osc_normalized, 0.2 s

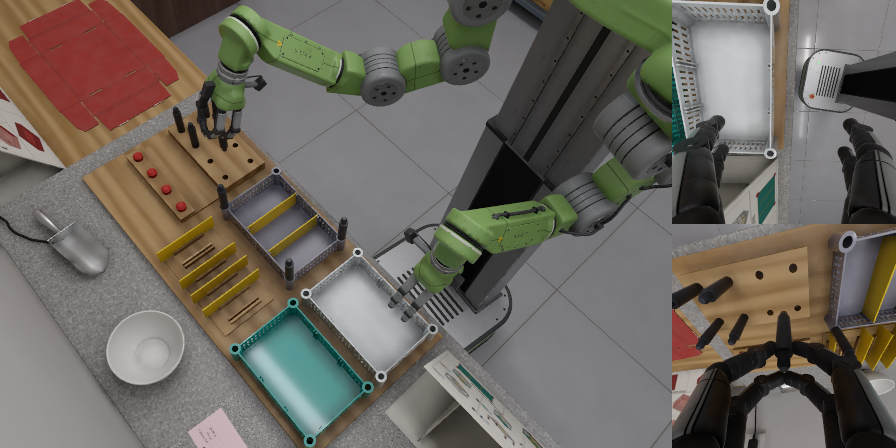R 546 -407 184, 38 -2 -92, 4 100 0, 13, tips 19 -14 146, 18 15 146, -18 5 142, -18 -6 142. L 369 127 132, 1 -6 -100, -99 -13 0, 126, tips 18 74 147, 18 -74 147, -18 -74 147, -18 74 147. Base. Camera 822 337 1184, -32 -36 -88, -82 57 6

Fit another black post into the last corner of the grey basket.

[-0.198, 0.223, -0.015, 0.004, -0.001, 0.054, 1.00, -0.004, -0.018, 0.013, 0.000, 0.026, 0.017, 0.000, 0.019, 0.010, 0.000, -0.019, 0.010, 0.000, 0.000, 0.000, 0.000, 0.000, 0.000, -1.00, 0.000, 0.000, 0.000, 0.000, 0.000, 0.000, 0.000, 0.000, 0.000, 0.000, 0.000, 0.000, 0.000, 0.000, 0.000]
